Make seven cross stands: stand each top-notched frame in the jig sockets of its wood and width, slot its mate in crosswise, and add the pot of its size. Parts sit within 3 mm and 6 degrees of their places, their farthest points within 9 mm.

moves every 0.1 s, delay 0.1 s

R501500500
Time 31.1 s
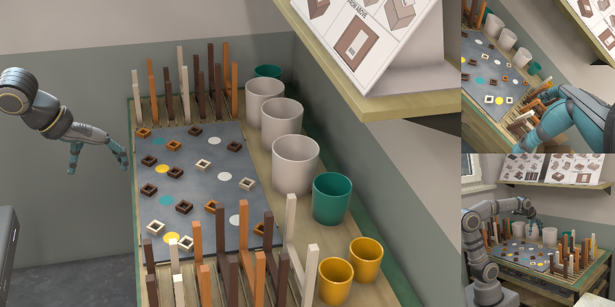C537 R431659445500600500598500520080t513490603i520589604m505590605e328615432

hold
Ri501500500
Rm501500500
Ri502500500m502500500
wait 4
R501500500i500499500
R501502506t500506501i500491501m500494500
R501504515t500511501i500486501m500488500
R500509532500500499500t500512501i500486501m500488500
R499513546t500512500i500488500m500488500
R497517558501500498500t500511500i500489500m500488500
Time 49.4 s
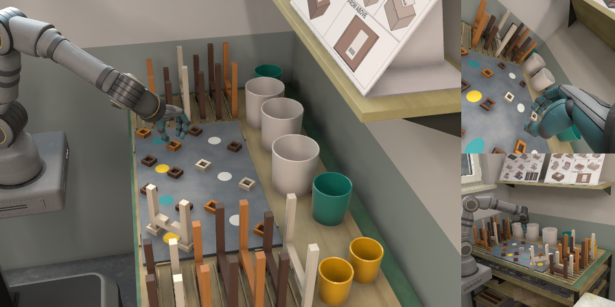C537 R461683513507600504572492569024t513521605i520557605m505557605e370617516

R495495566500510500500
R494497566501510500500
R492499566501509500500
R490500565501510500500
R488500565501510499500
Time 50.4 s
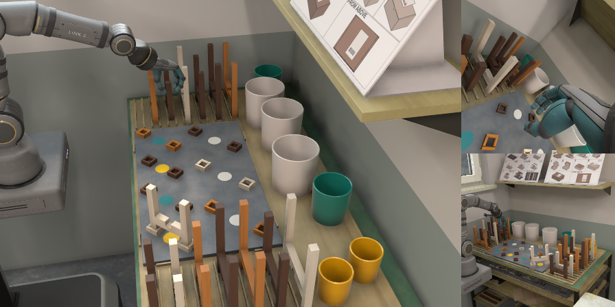C537 R452683569509600502589491545024t513521605i520557605m505557605e359614521

R478502562501511500500
R477502561501511500500
R475502560502511499500
R473503558501510499500
R472504556501510499500
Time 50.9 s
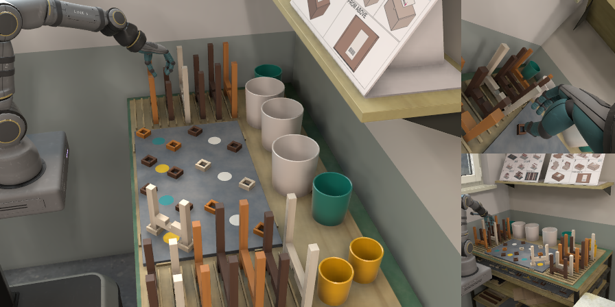C537 R441684599510600502595490529024t513521605i520557605m505557605e364616530

R474504550501509500500
R478504542501508500500
R484504529501505500500
R489503518501503500500e500505515
R495502508
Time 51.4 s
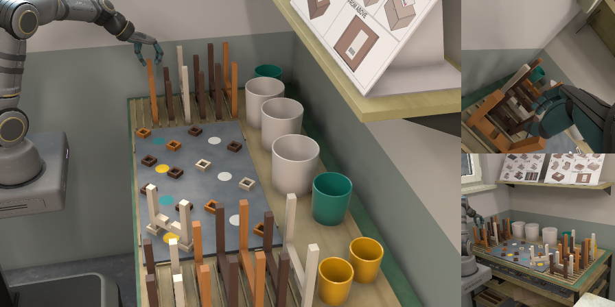C537 R432686616510599502598490519024t513521605i520557605m505557605e368620540

hold
hold
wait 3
R501499498
hold
hold
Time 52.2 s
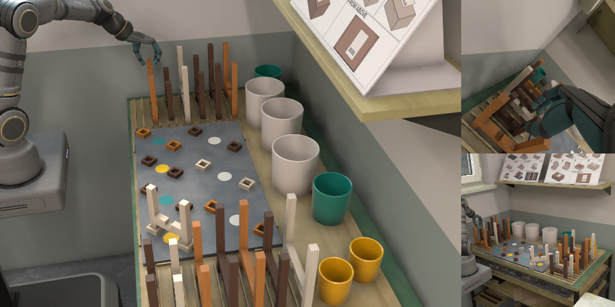C537 R431686618510599502598490519024t513521605i520557605m505557605e368620542

R501500498
hold
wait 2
R500505499
R500512499
R500526499
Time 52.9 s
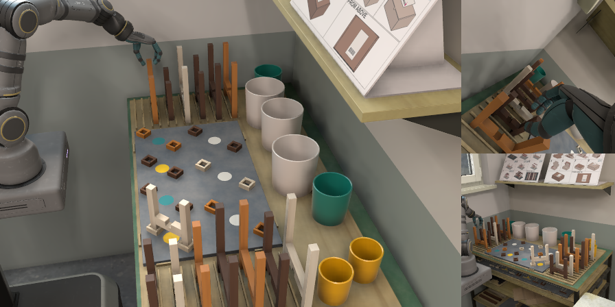C537 R431687617510599502598490519024t513521605i520557605m505557605e368620542

R501538500
R501550499
R501555499
R500554499
R501548499
